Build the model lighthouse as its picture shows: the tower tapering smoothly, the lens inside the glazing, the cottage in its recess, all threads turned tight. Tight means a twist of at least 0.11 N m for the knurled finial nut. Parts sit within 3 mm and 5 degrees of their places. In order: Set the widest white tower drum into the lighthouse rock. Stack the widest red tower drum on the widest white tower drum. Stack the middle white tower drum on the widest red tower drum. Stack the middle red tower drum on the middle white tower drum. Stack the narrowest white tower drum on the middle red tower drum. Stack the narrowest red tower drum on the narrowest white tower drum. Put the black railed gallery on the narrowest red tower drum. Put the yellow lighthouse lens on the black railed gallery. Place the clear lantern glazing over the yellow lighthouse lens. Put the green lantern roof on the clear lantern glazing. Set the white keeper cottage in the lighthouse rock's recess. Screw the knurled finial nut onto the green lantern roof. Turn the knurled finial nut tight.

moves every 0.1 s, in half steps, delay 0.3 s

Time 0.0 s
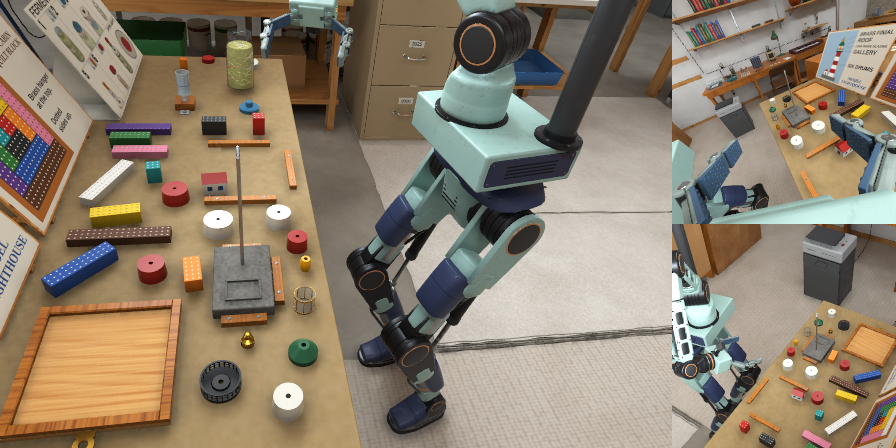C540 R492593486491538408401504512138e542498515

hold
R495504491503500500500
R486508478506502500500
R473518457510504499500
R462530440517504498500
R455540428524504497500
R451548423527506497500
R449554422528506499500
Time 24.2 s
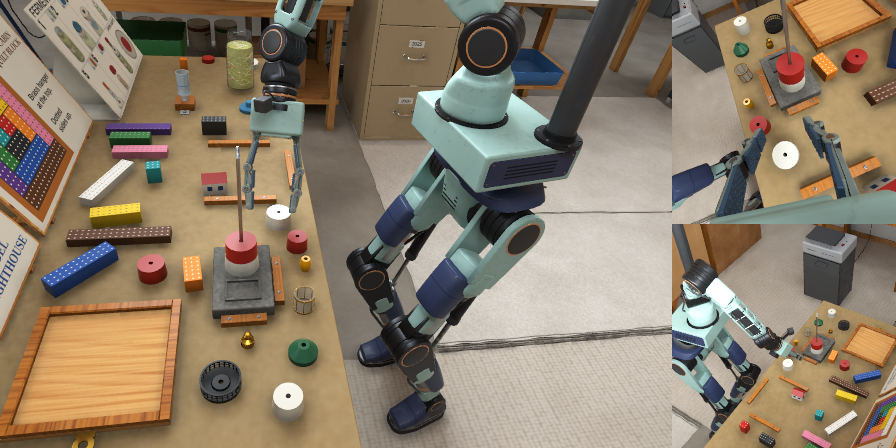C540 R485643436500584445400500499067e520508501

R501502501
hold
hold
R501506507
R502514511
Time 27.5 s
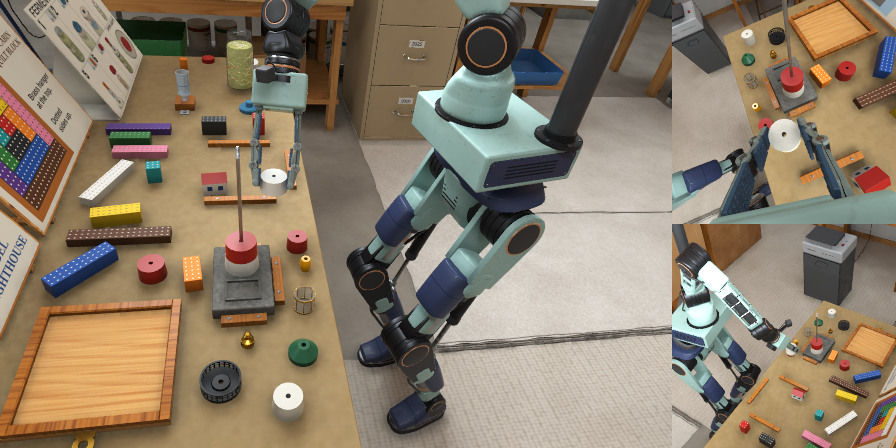C540 R484626435500584446400499500048e532497496

R486406457499502499500
R482410444497504500500
R481422434497504500500
R476442425500504500500
R476462422500506500500
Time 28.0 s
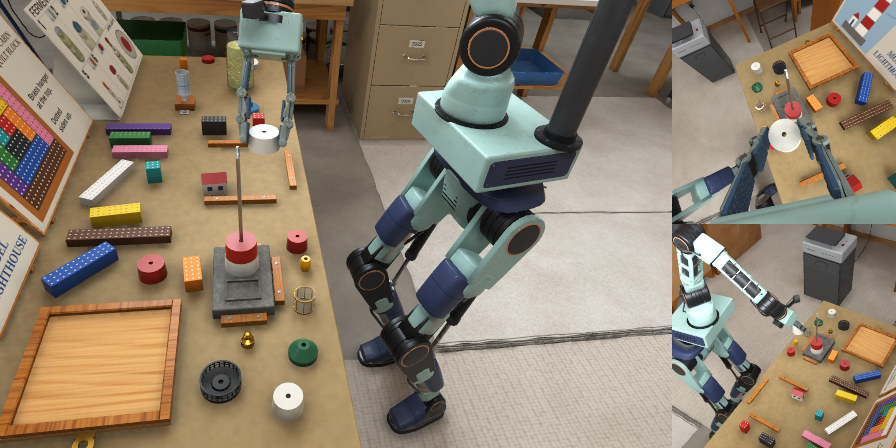C540 R481599425499584446400500502048e549488485

R481484437
R488498460
R493502480497502500500
hold
hold
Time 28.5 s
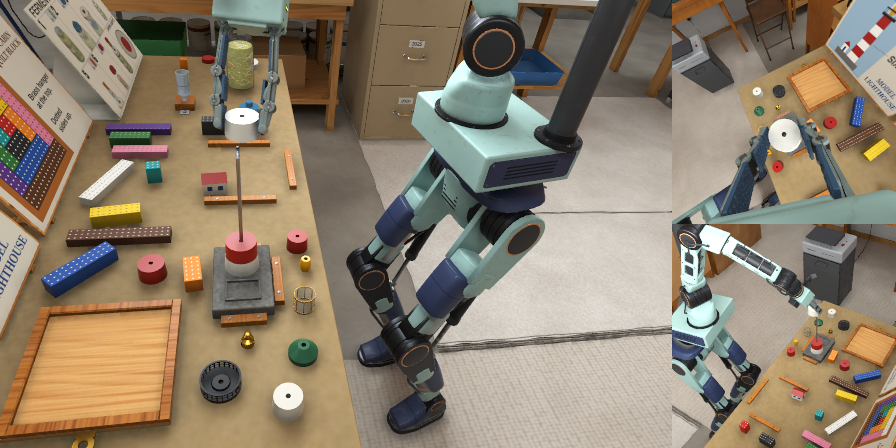C540 R475585407497585447400500506048e548488480

hold
R500510500
R500522500
R500528500499500501500
R499532501
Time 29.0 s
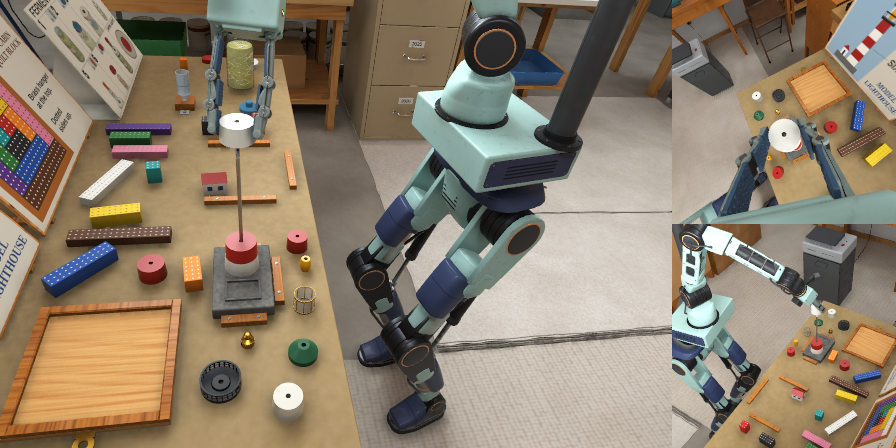C540 R474586404497584446400500507048e546489479

R501550501e471512510
R500572500e457520512
R499590501e446526508
R499598501e439534506
R500602500e436540509
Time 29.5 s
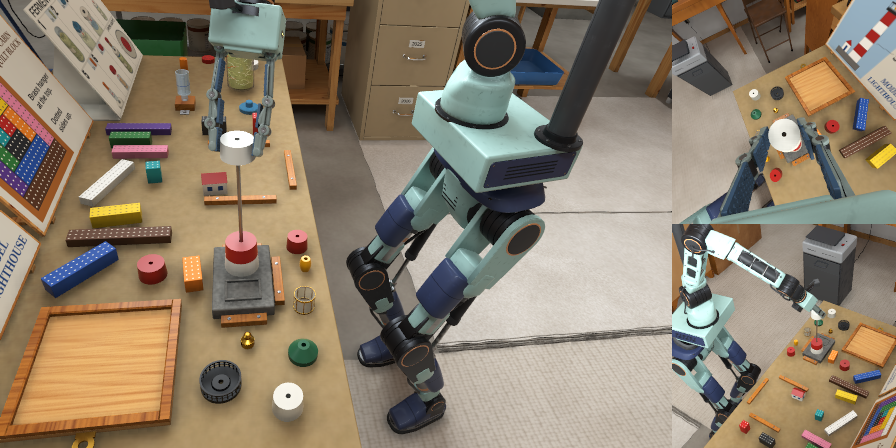C540 R474595404496584445400500507048e542490481

R500600500e436546509
R500590500e440546508
R499578501e450542507
R499556501e464532505
R500532500e480520502
